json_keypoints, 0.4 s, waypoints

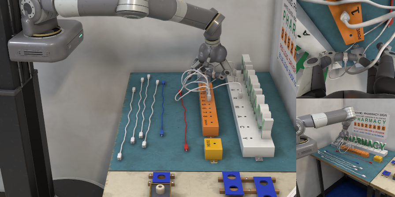R 675 256 862, 3 31 -95, -97 25 5, 6, tips 0 -16 157, 30 99 174, 0 13 159, -30 99 174. Base. Camera 768 -1593 1660, -18 88 -44, 98 18 -3
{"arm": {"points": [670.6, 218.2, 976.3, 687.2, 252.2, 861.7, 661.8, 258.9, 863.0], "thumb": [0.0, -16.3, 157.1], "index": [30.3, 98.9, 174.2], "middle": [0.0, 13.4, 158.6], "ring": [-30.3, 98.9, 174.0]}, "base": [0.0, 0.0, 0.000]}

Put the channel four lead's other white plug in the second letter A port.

{"arm": {"points": [653.4, 198.0, 1046.3, 667.8, 229.5, 930.9, 649.1, 236.4, 932.2], "thumb": [0.0, -0.9, 148.0], "index": [30.3, 95.4, 176.3], "middle": [0.0, -11.4, 142.9], "ring": [-30.3, 95.8, 176.0]}}
